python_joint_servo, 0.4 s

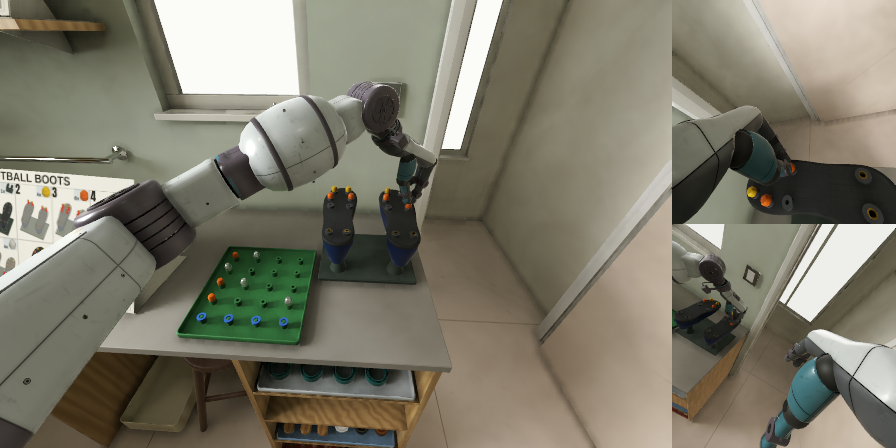R joints 105 82 -17 124 -84 109 -142, 467 -433 470, 0 0 -100, 100 0 0, 119, tips 21 -14 152, 30 130 154, 6 130 155. L joints 111 17 -67 81 77 -70 -1, 823 -150 186, 1 -2 -100, -48 88 -2, 0, tips 21 -52 153, 25 -66 155, 9 -54 86. Torso joints 370. Base. Head 3 36. Camera 241 5 516, 81 4 -59, 5 -100 0
right.servo_j([1.829, 1.438, -0.299, 2.165, -1.474, 1.907, -2.473])
right.gripper.move(0.119)
right.move_thumb(0.021, -0.014, 0.152)
right.move_index(0.030, 0.130, 0.154)
right.move_middle(0.006, 0.130, 0.155)
left.servo_j([1.938, 0.289, -1.170, 1.418, 1.342, -1.215, -0.019])
left.gripper.move(0.000)
left.move_thumb(0.021, -0.052, 0.153)
left.move_index(0.025, -0.066, 0.155)
left.move_middle(0.009, -0.054, 0.086)
torso.move(0.370)
base.move(0.000, 0.000, 0.000)
head.move(0.053, 0.628)

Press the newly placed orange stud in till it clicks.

right.servo_j([1.829, 1.433, -0.301, 2.161, -1.479, 1.908, -2.475])
left.servo_j([1.926, 0.287, -1.176, 1.410, 1.336, -1.207, -0.026])
left.move_thumb(0.025, -0.077, 0.143)
left.move_index(0.030, -0.041, 0.144)
left.move_middle(0.009, -0.054, 0.081)
